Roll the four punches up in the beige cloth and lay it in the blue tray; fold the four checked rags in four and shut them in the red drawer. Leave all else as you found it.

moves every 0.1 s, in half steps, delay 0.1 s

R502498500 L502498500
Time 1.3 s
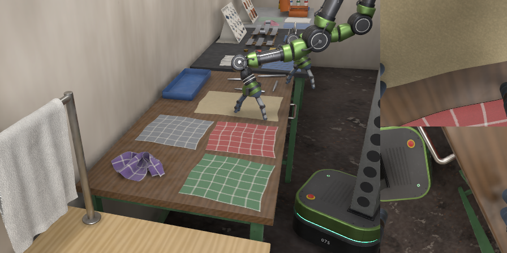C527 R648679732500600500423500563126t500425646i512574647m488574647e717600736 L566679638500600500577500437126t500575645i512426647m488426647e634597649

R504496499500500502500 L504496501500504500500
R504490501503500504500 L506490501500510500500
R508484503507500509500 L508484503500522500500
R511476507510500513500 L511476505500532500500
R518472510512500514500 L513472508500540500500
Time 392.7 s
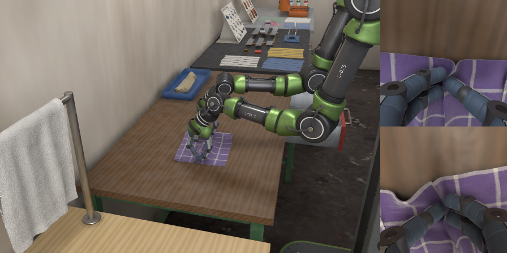C527 R514682597500600500596500471000t500492647i512508648m488508648e617621587 L505682550500600500404500528000t500510646i512495647m488493647e591621494

Rt500508497i500496498m500495498 Lt500487495i500507496m500510496
Rt500512494i500493496m500491496 Lt500486493i500510495m500512495
Rt500516492i500489494m500488494
R504504499t500516492m500489495
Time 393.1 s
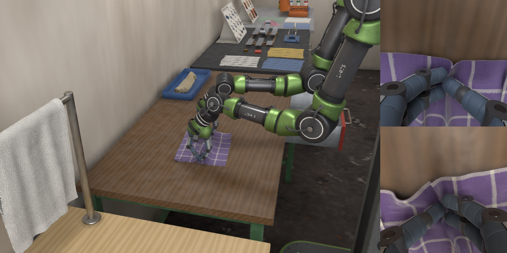C527 R514682597500600500596500471000t500493646i512506647m488507647e617621587 L505682550500600500404500528000t500508645i512495646m488496646e591621494

R504498499t500515493 L504498499
R504490499 L504490499
R506476500 L504476499
R506460500 L504460499
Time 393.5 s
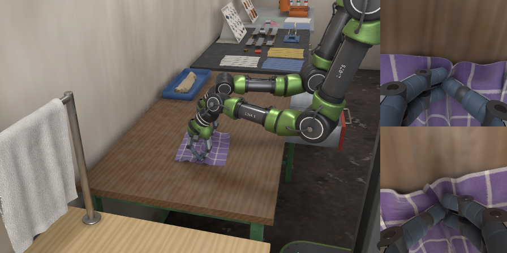C527 R514682597500600500596500471000t500494646i512506647m488506646e617621587 L505682550500600500404500528000t500507645i512496646m488496646e591621493

R511448501 L506448498
R513442500 L508442500
R518438499 L510438499
R522432497500502500500 L514432498
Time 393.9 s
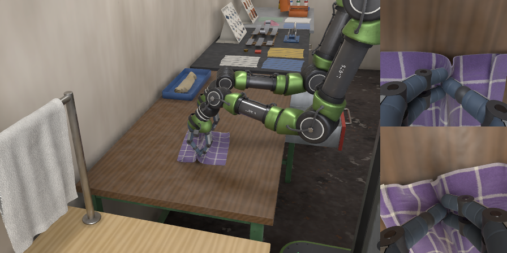C527 R515675598500600500596500471000t500495645i512506647m488506646e618621587 L505676550500600501404500527000t500507645i512496646m488496646e592622493

R530426497500504500500 L520426496
R536422495 L526422496
R544422495500504500500 L532424494
R548426494500504500500 L536426495
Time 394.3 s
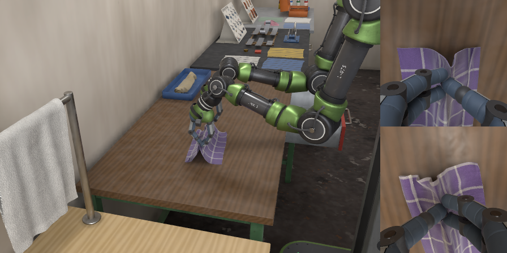C527 R518665597500600500595500469000t500495645i512506647m488506646e621622587 L508665549500600501404500527000t500507645i512496646m488496646e593622493

R555432494 L540432494
R556438493 L544436493
R564444491499502498500 L551442491499502498500
R568446490 L562446489
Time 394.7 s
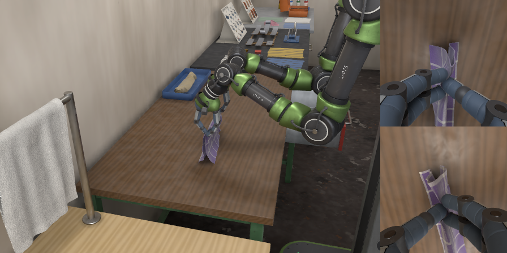C527 R526654596499600500595501468000t500495645i512506647m488506646e626623586 L513654549500600501404499528000t500507645i512496646m488496646e595622492

R576450489499502498500 L569450487
R580452488 L576454487500502500500
R576462489500502500500 L571462487
R564470491 L560470490
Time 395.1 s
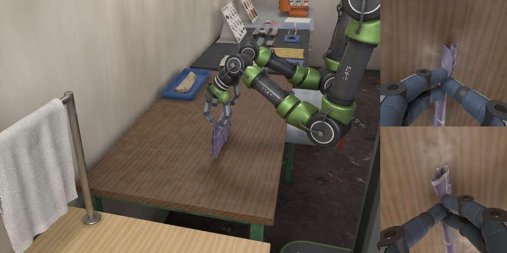C527 R536646595500600500594500467000t500495645i512506647m488506646e633624586 L523647547500600500404500528000t500507645i512496646m488496646e600623489

R544482493 L541482492
R524490497
hold
hold
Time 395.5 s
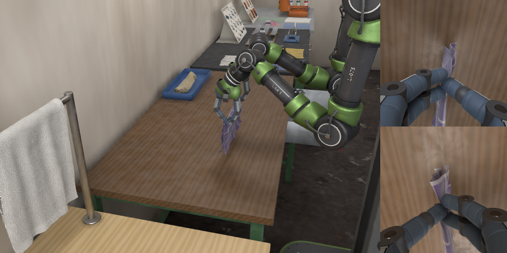C527 R545643594499600500594501466000t500495645i512506647m488506646e639624585 L530643546500600501404500529000t500507645i512496646m488496646e603624486

hold
hold
hold
hold
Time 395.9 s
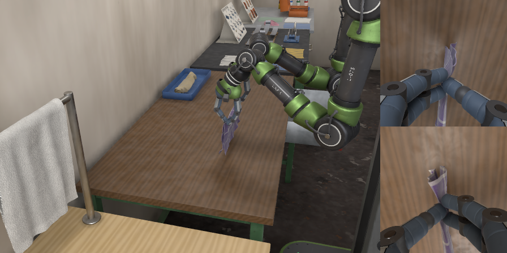C527 R545643594500600500594500466000t500495645i512506647m488506646e640624585 L530643546500600501404500529000t500507645i512496646m488496646e603624486

hold
hold
hold
hold
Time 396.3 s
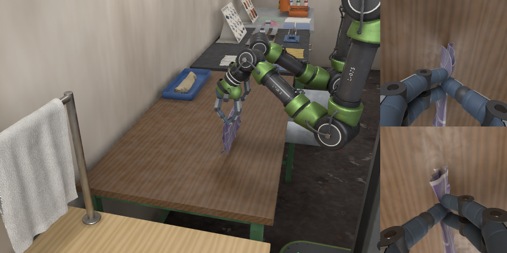C527 R545643594500600500594500466000t500495645i512506647m488506646e640624585 L530643546500600500404500529000t500507645i512496646m488496646e603624486

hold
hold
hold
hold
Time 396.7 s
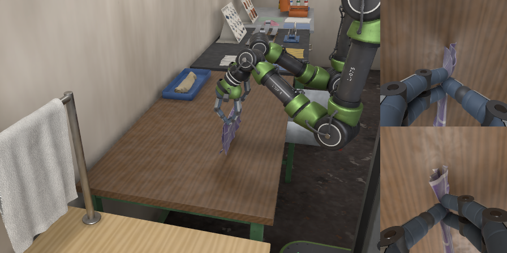C527 R545643594500600500594500466000t500495645i512506647m488506646e640624585 L530643546500600500404500529000t500507645i512496646m488496646e603624486

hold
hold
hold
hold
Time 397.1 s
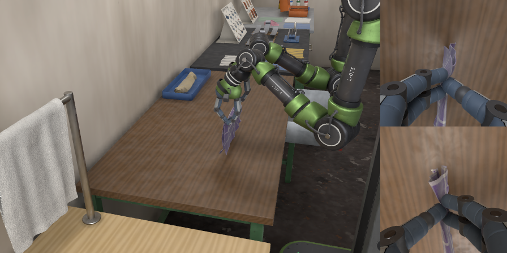C527 R545643594500600500594500466000t500495645i512506647m488506646e640624585 L530643546500600500404500529000t500507645i512496646m488496646e603624486

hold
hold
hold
R483498505 L483498505
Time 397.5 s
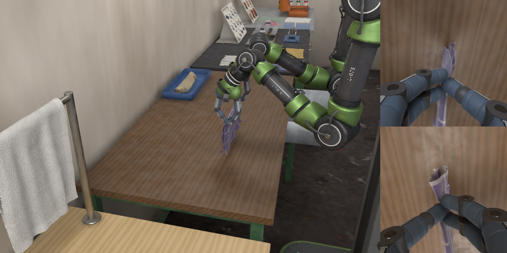C527 R545643594500600500594500466000t500495645i512506647m488506646e640624585 L530643546500600501404500529000t500507645i512496646m488496646e603624486

R462498512500502500500 L462498512
R432498523 L431498521
R409500530 L409498530
R399500533 L397498534
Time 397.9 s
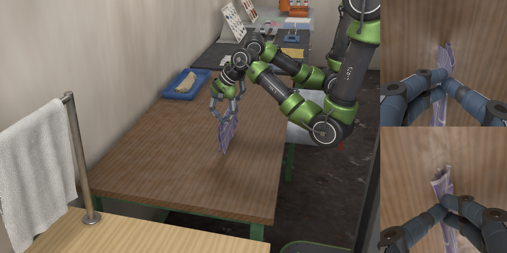C527 R539643596500600500594500466000t500495645i512506647m488506646e635624586 L524643548500600500404500529000t500507645i512496646m488496646e600623489

R399498533500502500500 L399498533
R407498531 L406498529
R416496528 L416498526
R425498523 L425498521
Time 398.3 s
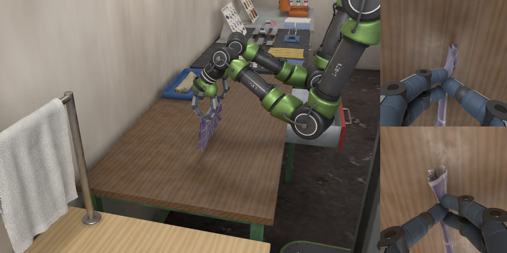C527 R523643601501600500594499465000t500495645i512506647m488506646e620622587 L509643553501600500404501529000t500507645i512496646m488496646e589620497

R433502520 L432502519
R441510518 L439508519
R446514516 L446514516
R462518512501502504500 L462518512501500502500
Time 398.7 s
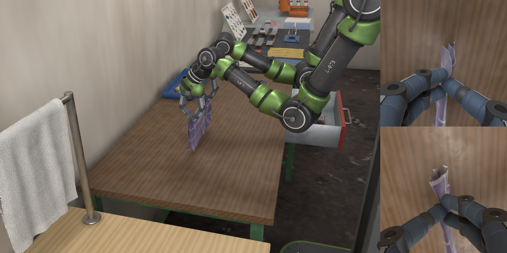C527 R512644604500600500594500465000t500495645i512506647m488506646e610619589 L498644556500600500404500529000t500507645i512496646m488496646e581617502

R481520506502504506500 L480520504502500506500
R510522497502506508500 L509522495502500508500
R534522489504506511500 L534522488504500511500
R552522484504508513500 L552524484504500513500
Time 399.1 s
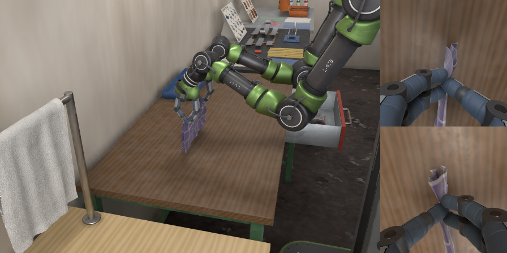C527 R509647605498600500593502463000t500495645i512506647m488506646e608618589 L495647557498600501404498529000t500507645i512496646m488496646e579616503

R559524482505508515500 L559524482505500517500
R559530482505506517500 L561530481505500517500
R557536482506502519500 L559536482506500519500
R555542483506500521500 L555542483506500519500
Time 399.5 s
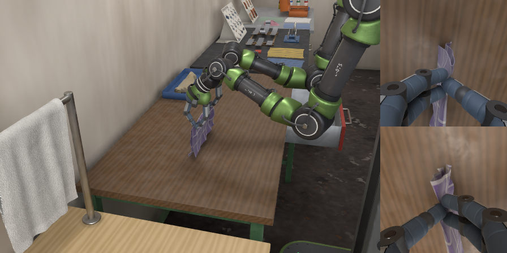C527 R517651603490599503591511460000t500495645i512506647m488506646e620621587 L503651555490599504405489529000t500507645i512496646m488496646e589620496

R555546483506500521500 L555546481506500521500
R557550482506500521500 L555550481506502521500
R557554482506500519500 L555552483506502521500
R555554483506500521500 L555554483506500521500
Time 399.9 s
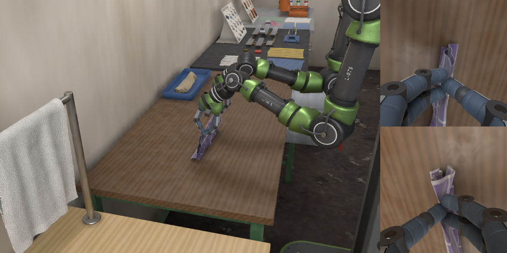C527 R525658600479598506589522460000t500495645i512506647m488506646e636624586 L511658552479598507407478528000t500507645i512496646m488496646e601623488

R555554483506500521500 L555554483506500521500
R554552484506500521500 L554554484506500521500
R554550484506500519500 L554550484506500519500
R552546484505500517500 L552546484505500517500
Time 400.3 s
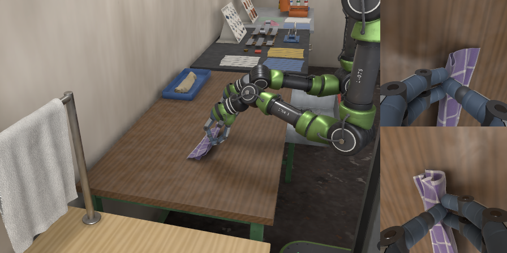C527 R533666598469595510586532461000t500495645i512506647m488506646e650624585 L519666550469595510410467527000t500507645i512496646m488496646e611624479

R552542484505500515500 L552542484505500515500
R550540485504500513500 L550540485504500513500
R550538485504500511500 L550538485504500511500
R548536485504500511500 L547536483504500511500
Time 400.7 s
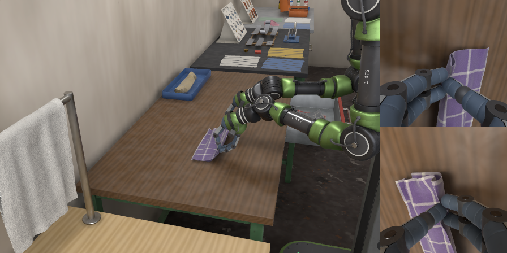C527 R541674595461591512583541462000t500495645i512506647m488506646e664622587 L527674547461591512413459526000t500507645i512496646m488496646e618623469

R546532486504500511500 L545534484504502511500
R540528488503500510500 L540528486503500510500
R533522490502498508500 L533522490502500508500
L521512494
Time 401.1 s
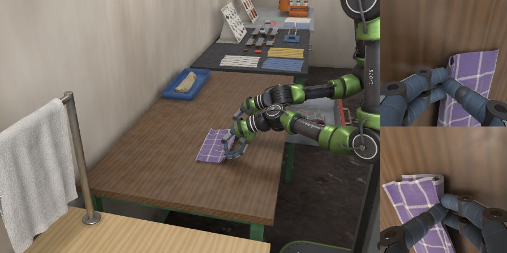C527 R547678593457589514581545462000t500495645i512506647m488506646e669620588 L532678546456589513415454526000t500507645i512496646m488496646e621622465

R511506496
R506502498
hold
L502500499
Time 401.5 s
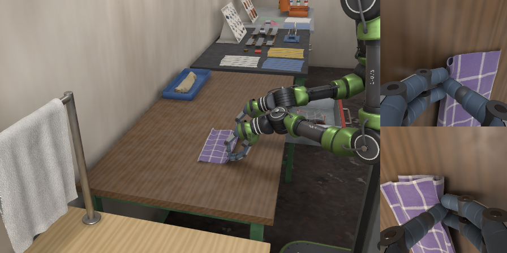C527 R549679593455588514581546463000t500495645i512506647m488506646e672619589 L534679545455588514416453526000t500507645i512496646m488496646e621622463

hold
hold
hold
R501500502
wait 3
Li500508496m500509496
Rt500507496i500495497m500496498 Lt500494497i500503498m500504497
Rt500494499i500505499m500506500 Lt500505500i500493500m500493500
Rt500486500i500512500m500512500 Lt500512501i500486501m500486500
Rt500484501i500513501m500513501 Lt500514502i500485501m500485501
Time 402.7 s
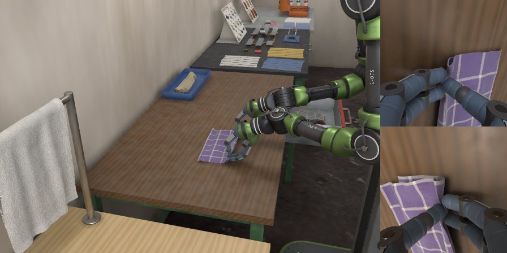C527 R549679593455588514581546463000t500493644i512508646m488508646e672619589 L534679545455588514416453526000t500508644i512494646m488494646e621622463

Rt500488501i500510501m500510501 Lt500510501i500489501
Rt500495500 Li500495500m500495500
hold
hold
hold
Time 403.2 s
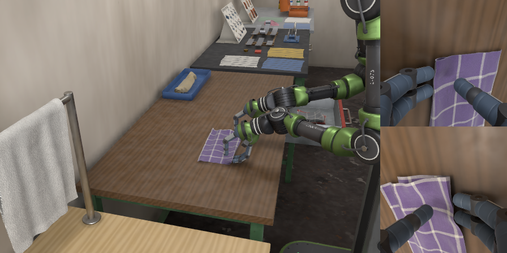C527 R549679593455588514581546463023t500479645i512519647m488519647e672619589 L534679545455588514416453526022t500521645i512481647m488481646e621622463

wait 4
L500500500
hold
hold
hold
R508492498499502498500 L508492498501500498500
R515484495497504497500 L515486495500498494500
R523474493495506491500 L523476493499496490500
R529468491492508488500 L529468491498494486500
R523466493490516486500 L524464490497492484500
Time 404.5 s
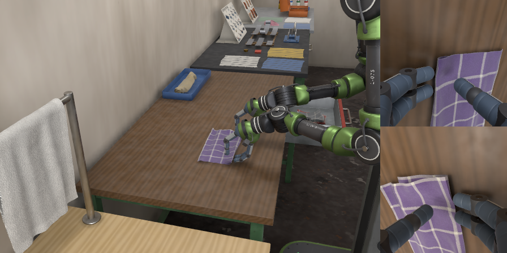C527 R550678593457589513581545462023t500479645i512519647m488520647e673619589 L536678545457589513414455525022t500521645i512481647m488481646e622622462

R515468495485522486500 L517462488499490482500
R501470498483530484500 L507464481498486480500
R494470500481536485500 L500464473500484479500
R488472502481540485500 L495464462500482479500
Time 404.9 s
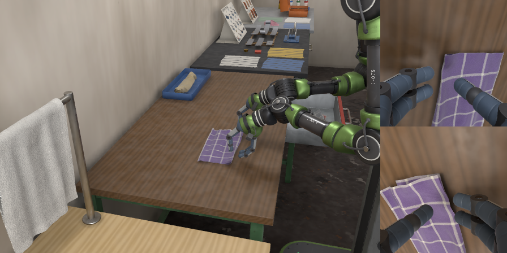C527 R553673592465593511579536451023t500479645i512519647m488520647e672619590 L539673543464593511410463521022t500521645i512481647m488481646e622622461

R484474503479542486500 L490464453500482479500
R483476505478544484500 L486466446500482479500
R481480506478544484500 L484466442500482479500
R481482506480544483500 L484470440498482480500
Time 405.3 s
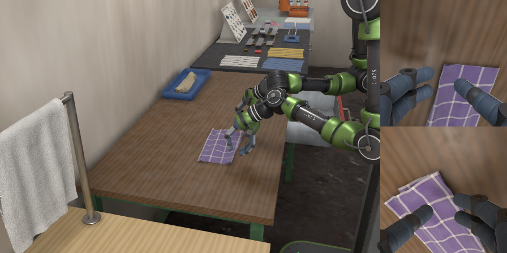C527 R551669592474596507569524432023t500479645i512519647m488520647e663622588 L538667536474596508404473512022t500521645i512481647m488481646e623622463

R481486506483544484500 L482470441499482482500
R482490503485546486500 L482472441497482484500
R482492503486546488500 L482474441498484486500
R482492501488548487500 L484476440496486487500
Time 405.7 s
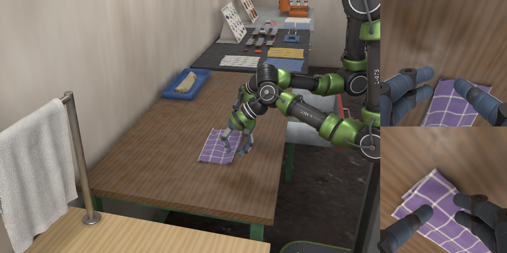C527 R548667593483598502552511416023t500479645i512519647m488520647e652624587 L535663528484598506401483503022t500521645i512481647m488481646e625622466

R480492502490548486500 L483476438496486487500
R479494500490548486500 L481476437496486487500
R479494498490548486500 L480478435496486487500
R479496498490548486500 L480478433496486487500
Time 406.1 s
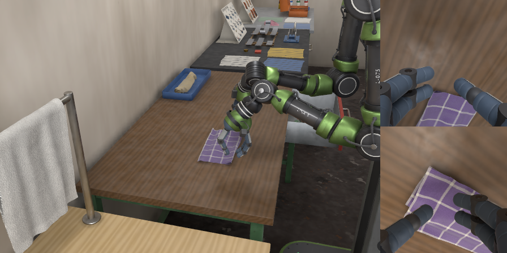C527 R545666594490599500530503405023t500479645i512519647m488520647e641624585 L532660518490599503401491496022t500521645i512481647m488481646e625622469

R477496499490546486500 L481480432496486487500
R481496500490540488500 L483484438496488489500
R483496499493532490500 L487488450497490490500
L492492467
